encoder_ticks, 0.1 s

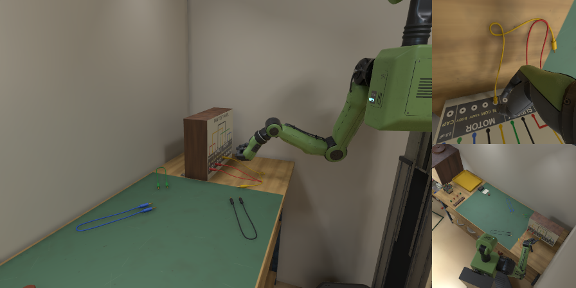R joints 6 16 110 -74 -115, 547 -330 91, 71 -66 -25, 18 50 -84, 9, tips 15 30 124, 15 64 125, 7 43 74, -10 40 66. Torso joints 718. Base. Camera 565 852 478, 7 -96 -28, -100 -7 1
2116,2233,3301,1210,742,9,15,30,124,15,64,125,7,43,74,-10,40,66,718,0,0,2048

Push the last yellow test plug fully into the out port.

2105,2239,3329,1200,744,9,15,29,124,15,64,126,6,43,74,-10,40,66,718,0,0,2048
